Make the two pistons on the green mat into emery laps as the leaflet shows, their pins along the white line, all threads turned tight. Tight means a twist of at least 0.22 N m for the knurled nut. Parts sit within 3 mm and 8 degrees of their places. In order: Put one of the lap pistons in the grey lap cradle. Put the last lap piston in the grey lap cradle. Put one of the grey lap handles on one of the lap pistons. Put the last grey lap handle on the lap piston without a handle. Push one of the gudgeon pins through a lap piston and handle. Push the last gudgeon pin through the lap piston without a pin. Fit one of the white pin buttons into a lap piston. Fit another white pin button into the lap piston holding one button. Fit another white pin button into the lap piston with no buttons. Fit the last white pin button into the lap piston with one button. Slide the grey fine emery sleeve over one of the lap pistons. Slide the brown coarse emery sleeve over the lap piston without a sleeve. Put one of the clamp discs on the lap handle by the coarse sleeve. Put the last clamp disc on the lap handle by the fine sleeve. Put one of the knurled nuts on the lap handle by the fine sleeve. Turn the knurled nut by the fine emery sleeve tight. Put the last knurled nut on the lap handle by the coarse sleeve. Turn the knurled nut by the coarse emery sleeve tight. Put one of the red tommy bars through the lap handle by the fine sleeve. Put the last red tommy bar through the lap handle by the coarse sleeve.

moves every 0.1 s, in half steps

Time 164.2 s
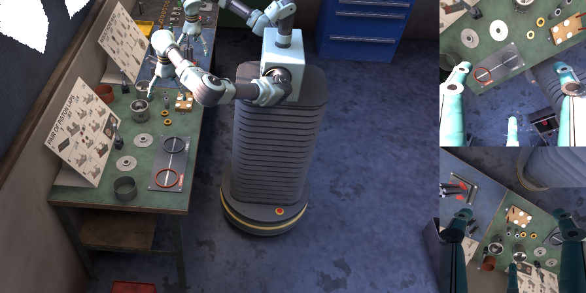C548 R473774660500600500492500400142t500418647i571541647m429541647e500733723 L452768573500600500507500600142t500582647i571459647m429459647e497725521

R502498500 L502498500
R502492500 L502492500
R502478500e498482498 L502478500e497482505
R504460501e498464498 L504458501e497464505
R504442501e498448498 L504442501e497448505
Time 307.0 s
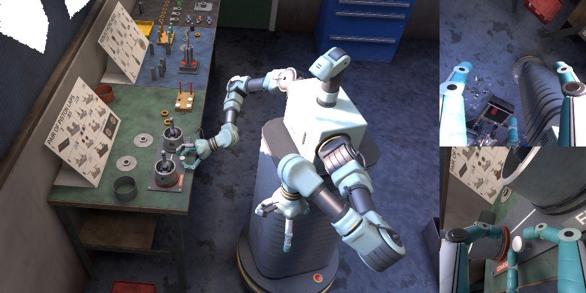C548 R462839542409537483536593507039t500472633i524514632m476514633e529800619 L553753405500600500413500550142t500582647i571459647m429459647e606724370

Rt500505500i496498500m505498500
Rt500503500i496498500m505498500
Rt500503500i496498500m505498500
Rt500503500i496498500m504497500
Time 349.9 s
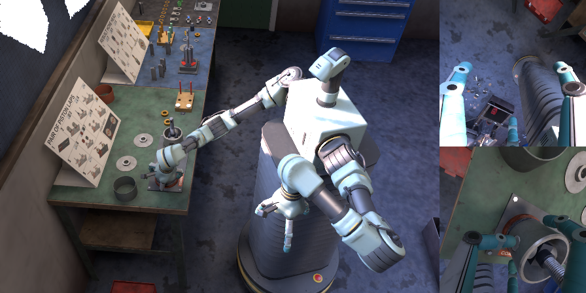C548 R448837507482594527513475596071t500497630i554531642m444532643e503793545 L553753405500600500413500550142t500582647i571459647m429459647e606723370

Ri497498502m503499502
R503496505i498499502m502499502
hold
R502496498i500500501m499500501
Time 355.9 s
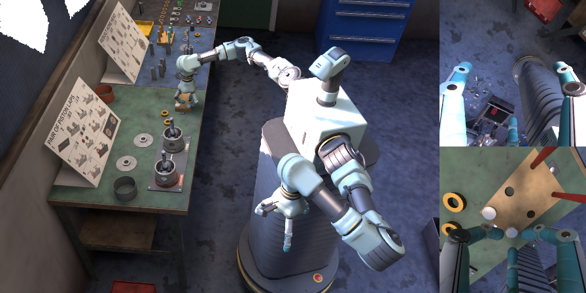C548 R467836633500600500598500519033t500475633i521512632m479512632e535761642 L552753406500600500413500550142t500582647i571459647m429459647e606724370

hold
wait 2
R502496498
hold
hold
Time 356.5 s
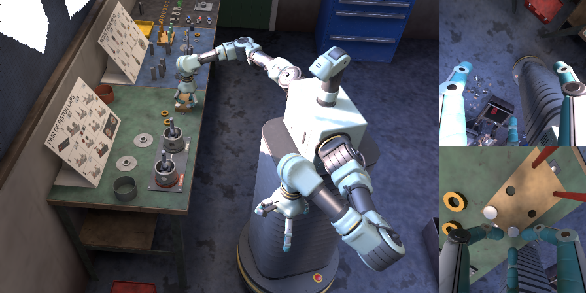C548 R467836632500600500598500519033t500475633i521512632m479512632e535761642 L553753406500600500413500550142t500582647i571459647m429459647e606724370

R502524498
R504546499
R505548497
hold
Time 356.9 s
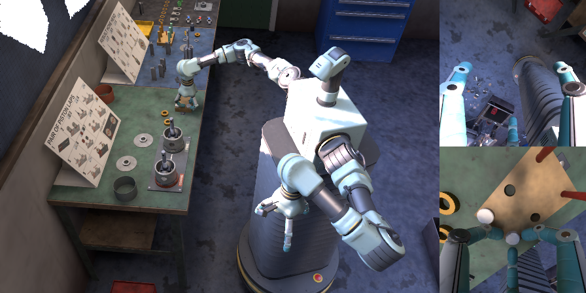C548 R467843632500600500598500519033t500475633i521512632m479512632e534764641 L552753406500600500413500550142t500582647i571459647m429459647e606724370

hold
hold
hold
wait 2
R502498500t500505500i496497500m504498500
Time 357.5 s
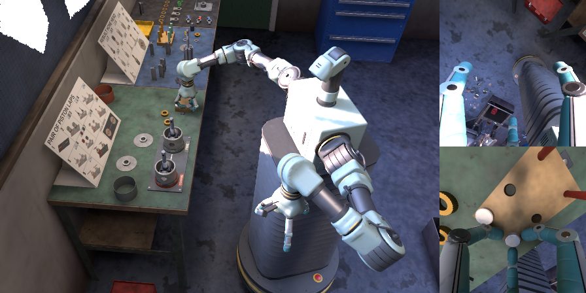C548 R467843632500600500598500519032t500476633i521512632m479512632e534764641 L553753406500600500413500550142t500582647i571459647m429459647e606724370

R502498502
Rt500505500m504498500
Rt500503500i496498500m504498500
Rt500503500i496498500m504498500
Rt500499500i499500500m501500500
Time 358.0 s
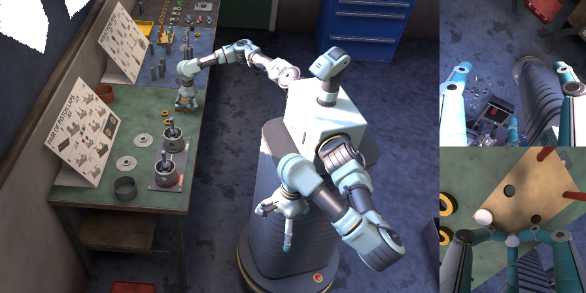C548 R467843632500600500598500519021t500481633i516509633m484510633e534764641 L553753406500600500413500550142t500582647i571459647m429459647e606724370

Rt500500499i498498498m503498498
Rt500503497i495497496m505497496
Rt500505497i493496495m507496495
Ri494497496
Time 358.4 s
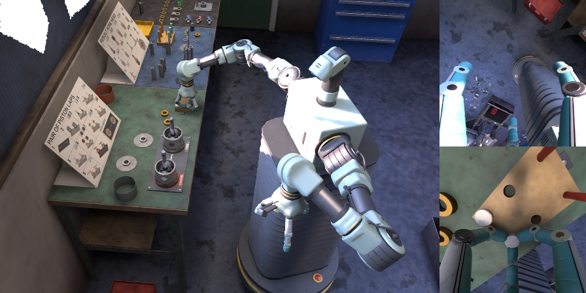C548 R467844632500600500598500519020t500482632i515508631m484509632e534764641 L552753406500600500413500550142t500582647i571459647m429459647e606724370

Rm506497497
hold
hold
hold
R502494498
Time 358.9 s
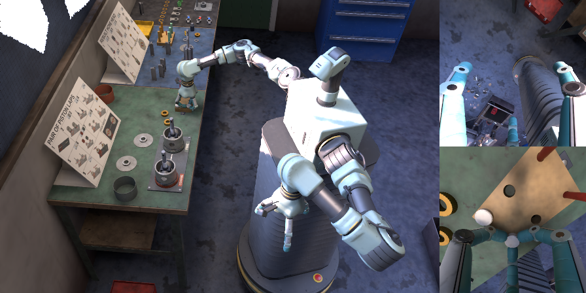C548 R467843632500600500598500519020t500482632i515508631m484509632e534764641 L553753406500600500413500550142t500582647i571459647m429459647e606724370

R502492498
R502488498
R502484500
R502480500
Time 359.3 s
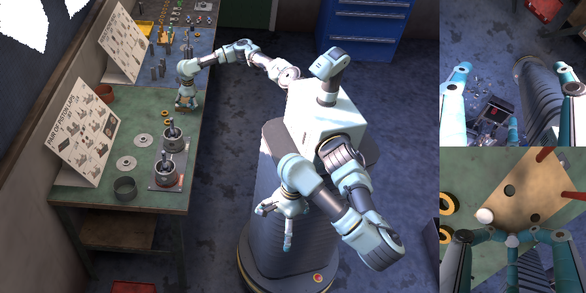C548 R467842632500600500598500519020t500482632i515508631m484509632e534764641 L552753406500600500413500550142t500582647i571459647m429459647e606724370

hold
hold
hold
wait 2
R502482498
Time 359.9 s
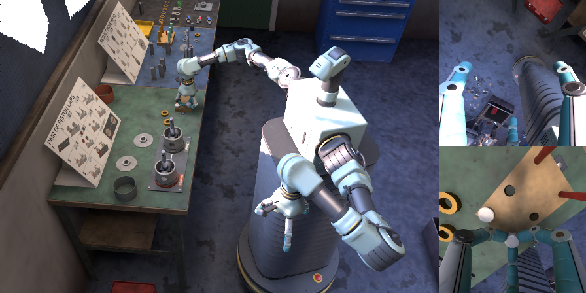C548 R467841632500600500598500519020t500482632i515508631m484509632e535763641 L552753406500600500413500550142t500582647i571459647m429459647e606724370

R502462498
R502428498500502502500
R504398499
R507370495500504500500
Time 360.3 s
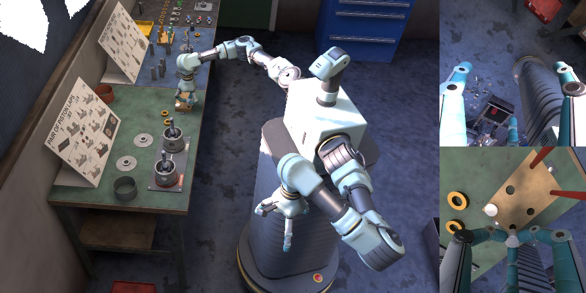C548 R467832632499600500598501518020t500482632i515508631m484509632e536760643 L552753406500600500413500550142t500582647i571459647m429459647e606724370

R510354490500506500500
R516348483502510500500i495497497m505496496
R524350472502510500500
R538364453502512498500
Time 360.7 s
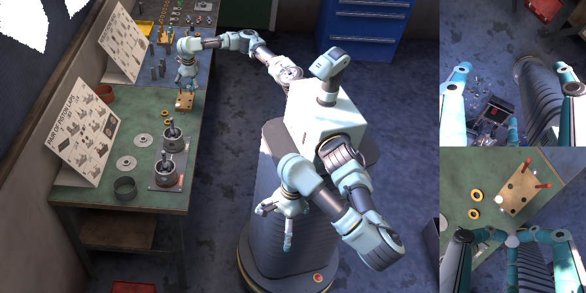C548 R469808630499600500599501514020t500482632i515508631m484508631e538753645 L553753406500600500413500550142t500582647i571459647m429459647e606724370

R553386431500514500500
R570434410500518500500
R581484394500520500500
R587526385500522498500
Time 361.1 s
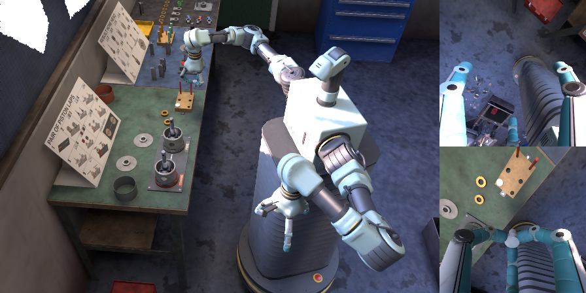C548 R477794619498600501600502506020t500482632i515508631m484508631e542749647 L552753406500600500413500550142t500582647i571459647m429459647e605724370

R588550381500522498500
R579562377500524498500
R565566373500524500500e461522482
R540566367500524500500e430532463
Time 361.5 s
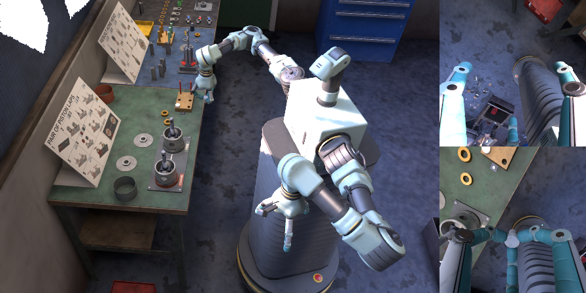C548 R490802600498600503600502493020t500482632i515508631m484508631e540751646 L553753406500600500413500550142t500582647i571459647m429459647e605724370

R516568366500524500500
R483566368500522500500
R457564373500520502500
R435562378500518502500
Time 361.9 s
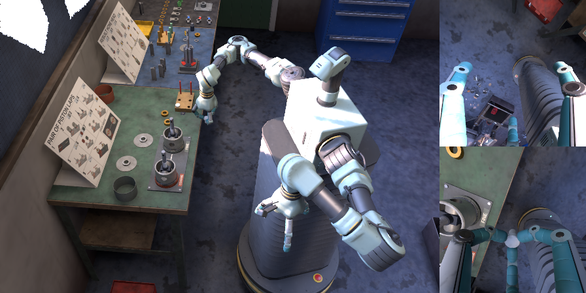C548 R490815575499600503598502479020t500482632i515508631m484508631e524758635 L552753406500600500413500550142t500582647i571459647m429459647e605724370

R422560384500516502500
R415558388500514502500
R415558390500512502500
R419560397500510502500
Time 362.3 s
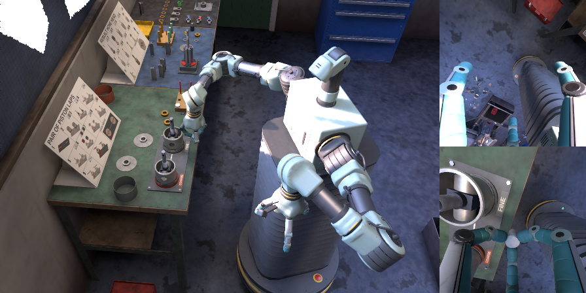C548 R476825556499600504596502471020t500482632i515508631m484508631e509767617 L552753406500600500413500550142t500582647i571459647m429459647e606724370

R427562409
R445562431500504502500
R464560456
R482548478
